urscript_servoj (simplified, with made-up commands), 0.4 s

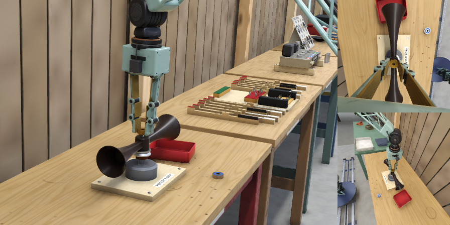R joints 26 44 83 0 53 -108, 826 -392 1038, 0 0 -100, -99 15 0, 32. Torso joints 156. Camera 145 1085 1514, 36 -90 -26, -92 -39 5
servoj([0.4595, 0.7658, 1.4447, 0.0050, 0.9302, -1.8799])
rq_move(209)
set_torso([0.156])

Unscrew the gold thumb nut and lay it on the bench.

servoj([0.4594, 0.7661, 1.4380, 0.0048, 0.9403, -2.5317])
rq_move(226)
